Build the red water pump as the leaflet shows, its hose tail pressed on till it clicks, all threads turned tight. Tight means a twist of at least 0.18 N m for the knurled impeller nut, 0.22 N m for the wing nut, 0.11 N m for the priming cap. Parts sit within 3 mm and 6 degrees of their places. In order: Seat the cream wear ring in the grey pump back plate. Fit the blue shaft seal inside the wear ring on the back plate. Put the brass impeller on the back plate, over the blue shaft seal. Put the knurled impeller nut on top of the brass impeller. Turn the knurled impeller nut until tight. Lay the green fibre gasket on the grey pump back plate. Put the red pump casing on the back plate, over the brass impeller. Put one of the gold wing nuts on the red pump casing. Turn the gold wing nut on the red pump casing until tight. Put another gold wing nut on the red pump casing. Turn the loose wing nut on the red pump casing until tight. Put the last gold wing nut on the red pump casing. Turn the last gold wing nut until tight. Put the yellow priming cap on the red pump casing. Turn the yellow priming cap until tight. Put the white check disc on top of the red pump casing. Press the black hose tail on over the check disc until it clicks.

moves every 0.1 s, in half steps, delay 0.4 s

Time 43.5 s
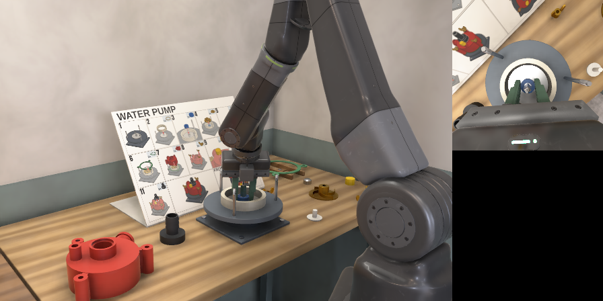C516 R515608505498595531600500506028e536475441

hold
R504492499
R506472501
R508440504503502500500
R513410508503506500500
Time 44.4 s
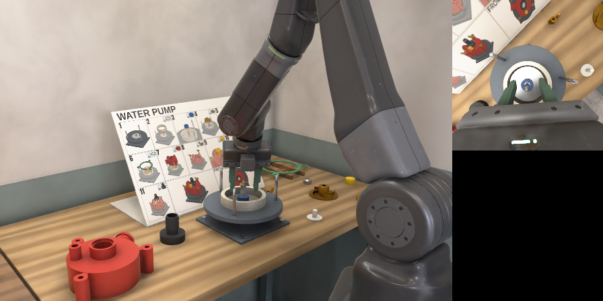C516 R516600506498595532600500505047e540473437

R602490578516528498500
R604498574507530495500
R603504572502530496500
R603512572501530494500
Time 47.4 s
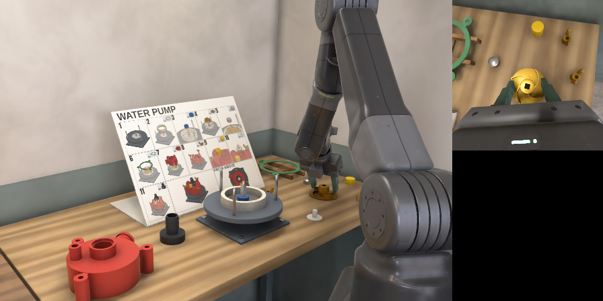C516 R578619553527587541584500446056e561494477

hold
hold
R499498498500500500492
R499486498
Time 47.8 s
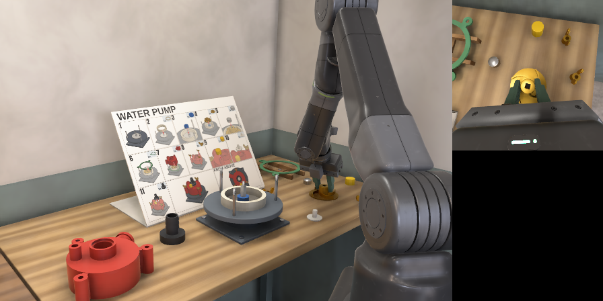C516 R578619553527587541584500446029e561493477

R499470498
R498434497
R495402493
R484384484502498499500
R471386476
R453396462500498500500
R438412451500498500500
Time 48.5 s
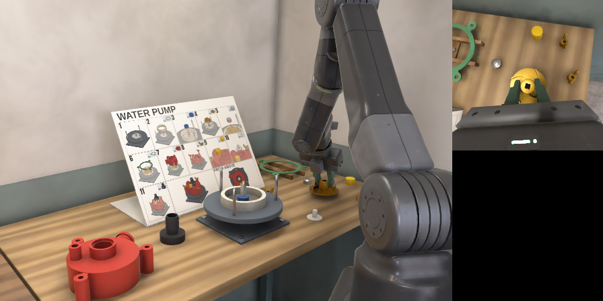C516 R577613553527587541584500446029e561490473

R424434438500498500500
R415454433500498500500
R409474427500498500500
R405488425500498500500
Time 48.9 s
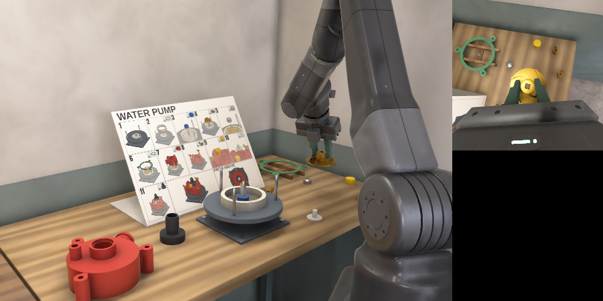C516 R571590548526587542585500447029e559477456

R405496425500498500500
R405500425500498500500
R405506425500498500500
R405510425500498500500
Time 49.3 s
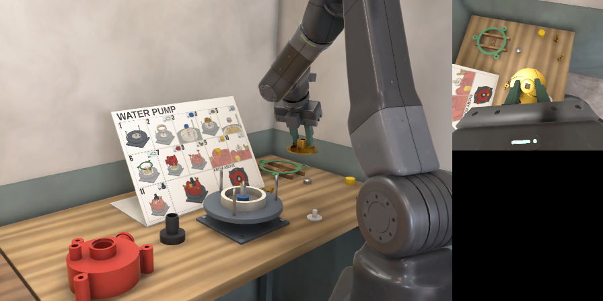C516 R554579535526587542585500448029e554470441

R409520427
R419530435501498502500
R443534454
R470532475
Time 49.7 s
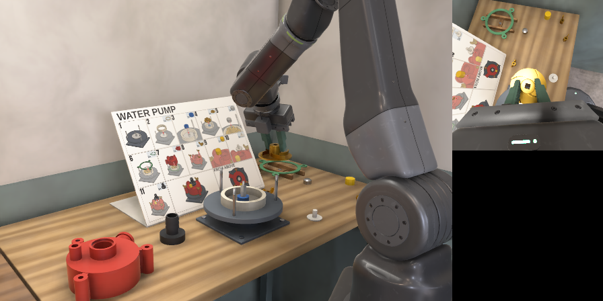C516 R534580519525587542586500449029e548468432

R490522490
hold
R500498497
hold
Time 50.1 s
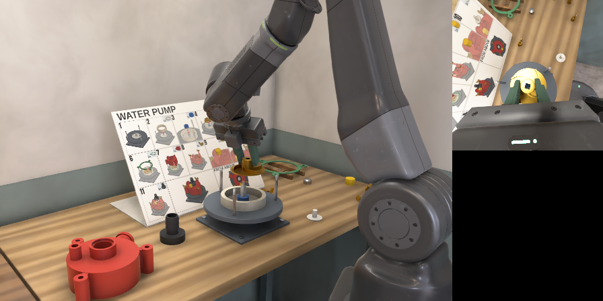C516 R517585506525587543587500450029e540469429

hold
hold
R502506499
R502516499499498498500
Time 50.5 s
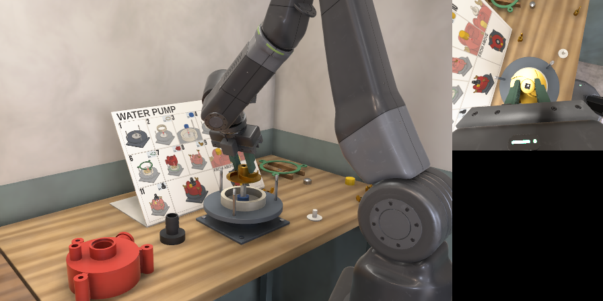C516 R516589505524587543587500450029e538470430

R502522499
R502524499
R500524497
R500520497
R500510497
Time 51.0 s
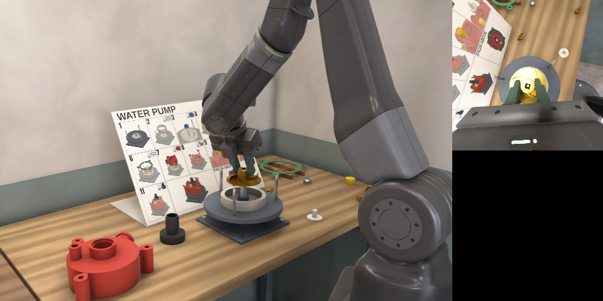C516 R516591505525587543587499451029e537471431

hold
hold
hold
hold
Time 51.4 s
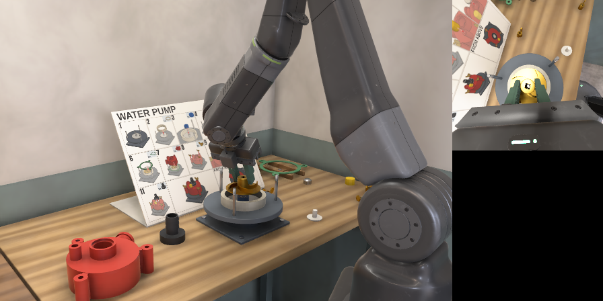C516 R516596505525587543587499451029e534473434

hold
R502494499
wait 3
R500510497
R500520497
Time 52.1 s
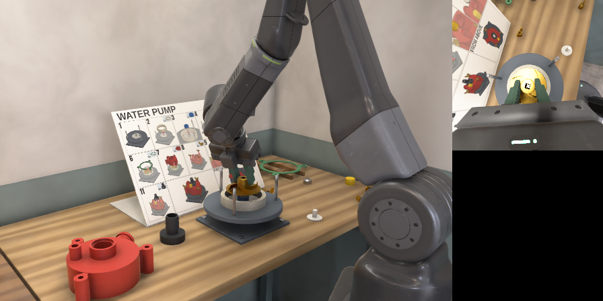C516 R516596505525587543587499451029e534473435

R502520499
R502510499
R500504497
hold
hold
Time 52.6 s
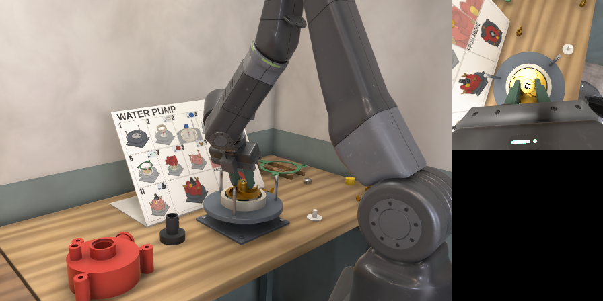C516 R516599505525587543587499451029e533475436

hold
R502498499501500502521
hold
R502496499500500500500
hold
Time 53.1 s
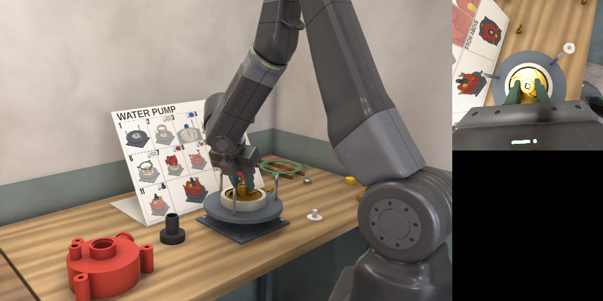C516 R516601505525587543587499451029e532475437

R500500497
hold
R500488497
R502466499
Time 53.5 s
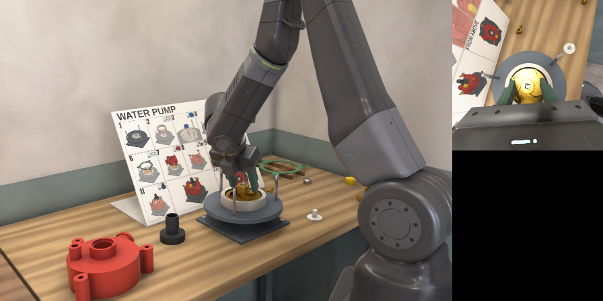C516 R516600506524587543587500451050e532475437

R515454514
R537456542500498500500
R556476568500496500500
R567500585503496500500
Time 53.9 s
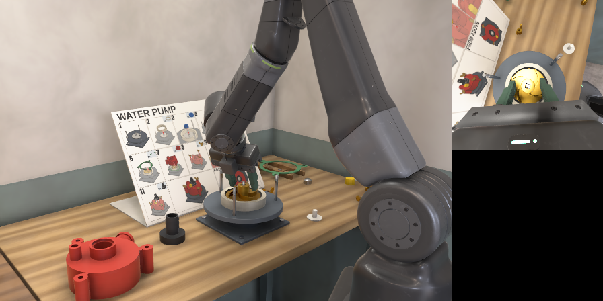C516 R516599505524587543587500451050e532475437

R571518590503496500500
R571524590502496499500
R570526588502494499500
R570530588502494499500
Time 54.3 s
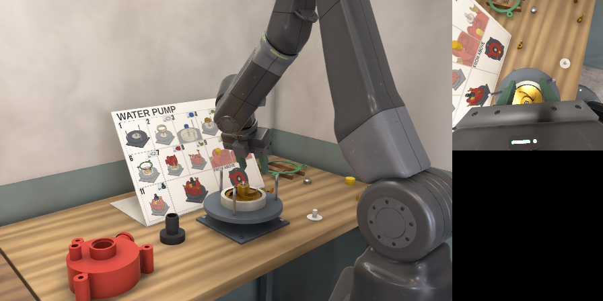C516 R524592516523587543588500453050e539472437

R570530588502494499500
R568530589
R570530588503496500500
R570530588503494500500
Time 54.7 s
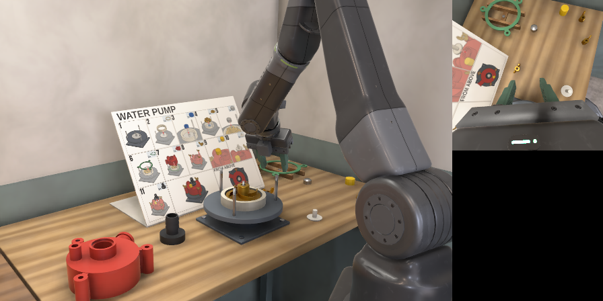C516 R539598535522587545590500456050e544477450

R567528585502494499500
R561526579502496499500
R551520565
R536514543503498500500
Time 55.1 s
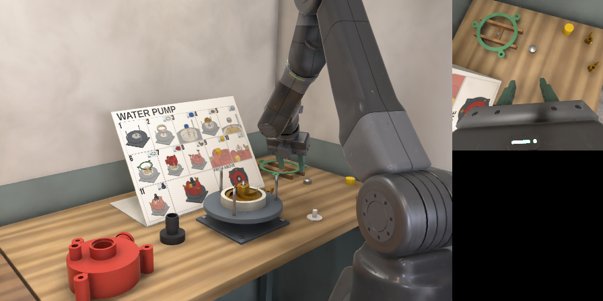C516 R554605555520587546591500459050e549486465

R521506522
R509500509
R501498502500500500500
hold
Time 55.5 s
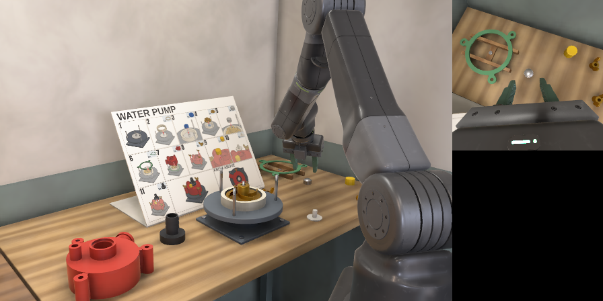C516 R566610571519586547592500462050e555495477

hold
hold
hold
hold
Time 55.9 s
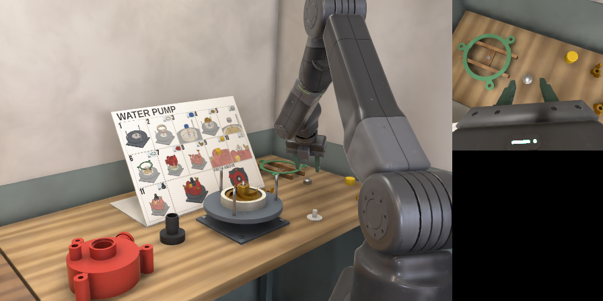C516 R568611573519586547593500462050e557497479

R499498496
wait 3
R508520514
R512540528
R509548523
R503540508
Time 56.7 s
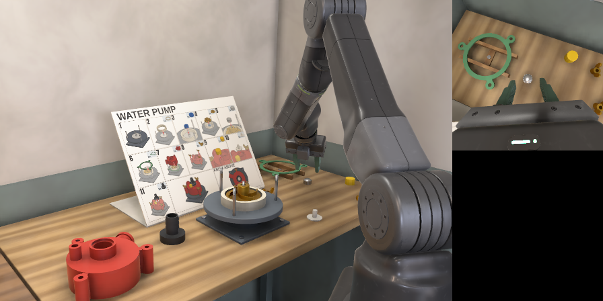C516 R568611573519586547593500462050e557497479

R500526497
R500514497
hold
R502500499
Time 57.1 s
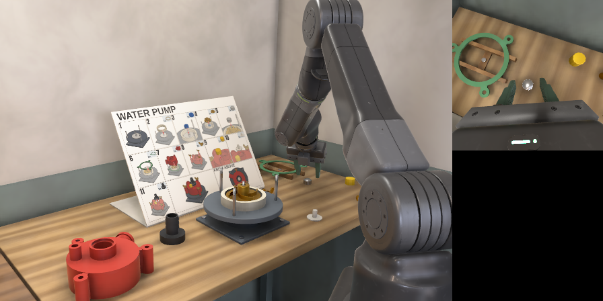C516 R569618577519586547593500462050e557503484

hold
hold
R500498497500500500460
R500498497500500500460
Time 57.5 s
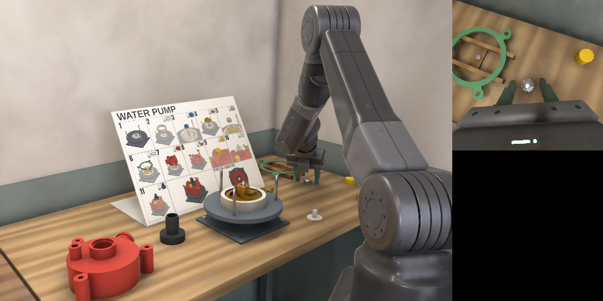C516 R569622577519586547593500462050e557505486

R500498497500500500460
hold
R500498497500500500469
hold
R500496497
R500486497
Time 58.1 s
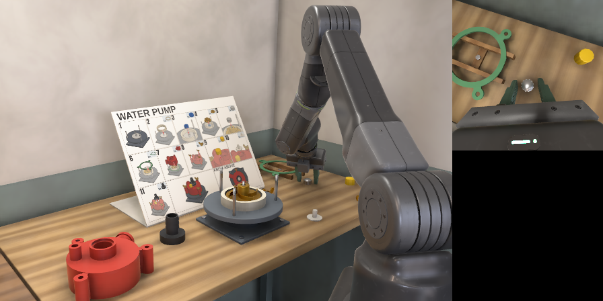C516 R570622577519586547593500462031e557506486

R497472495
R481454474500498500500
R464440449500496500500
R449438428502494499500
R441450417500492500500
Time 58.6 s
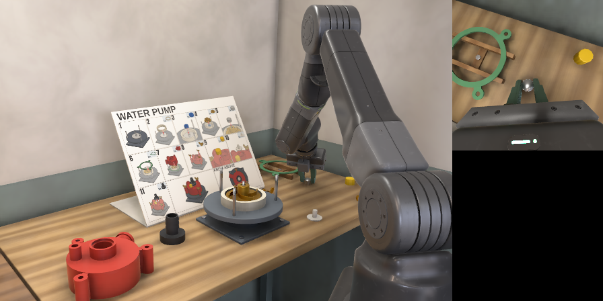C516 R570621577519586547593500462023e557505486

R436458413500492500500
R436460413500492500500
R435462411498490501500
R435464411498490501500
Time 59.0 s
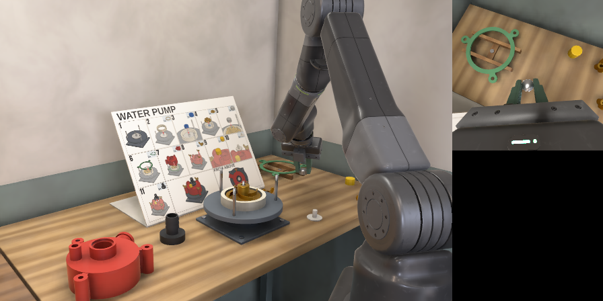C516 R563610568518586548594500465023e554494476

R436466410500492500500
R436466410500492500500
R435466411498490501500
R435466411498490501500
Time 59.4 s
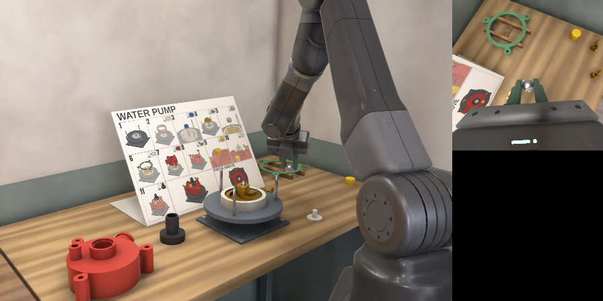C516 R549602550515586549596500471023e550483461

R434468410500492500500
R434470410500492500500
R435478411498492501500
R439490418498494501500
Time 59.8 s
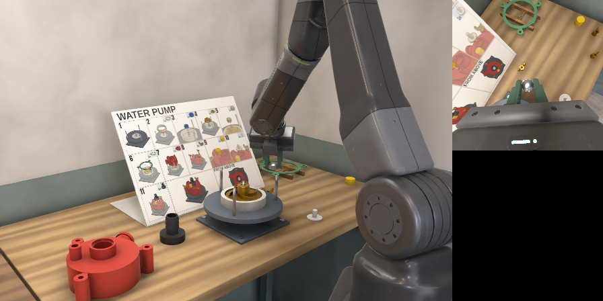C516 R535594531512586550597500477023e547474446

R459510446
R481526477
R497522495
hold
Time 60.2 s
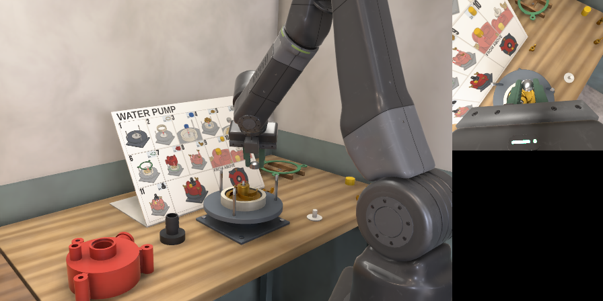C516 R521588512509586551599500483023e545469431

hold
hold
hold
hold
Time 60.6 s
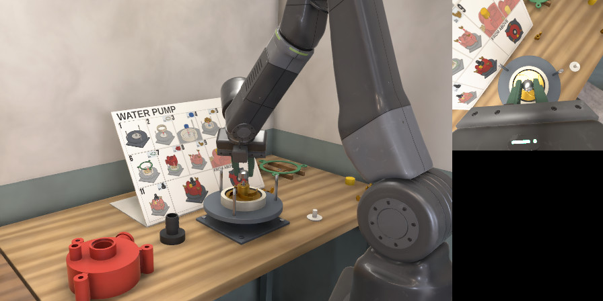C516 R515592505508586550599500485023e542469430

hold
R500500500
R501500502
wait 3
R500504497
